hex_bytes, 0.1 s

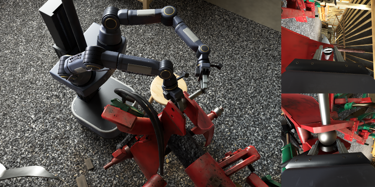R 153 1211 540, 30 86 -41, 49 -50 -71, 55. L 294 1215 637, -8 0 -100, 0 -100 0, 36. Camera 2349, -2 89 45, 100 2 0

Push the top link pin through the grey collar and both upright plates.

7FF8057FD80080080095D7D77FF8238007FF800FFF
